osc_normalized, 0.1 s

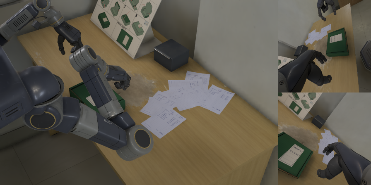R 412 -131 160, 2 -1 -100, 99 -14 2, 60, tips 15 9 124, 24 84 125, 6 85 126, -10 41 66, -22 40 59. L 462 184 138, -3 7 -100, -39 92 7, 50, tips 15 -14 124, 24 -79 125, 6 -79 125, -10 -40 66, -21 -39 60. Base. Camera -266 -884 1060, 54 51 -67, 68 -73 0

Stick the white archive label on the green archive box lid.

done
